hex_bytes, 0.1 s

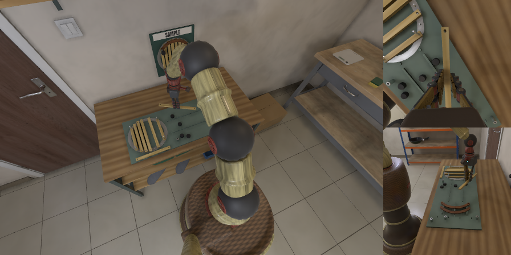R -97 838 671, 0 100 1, 13 -1 99, 17. Camera 938, 0 86 51, 100 0 0

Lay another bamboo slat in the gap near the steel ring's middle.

87674E8068017EC8DEEC3
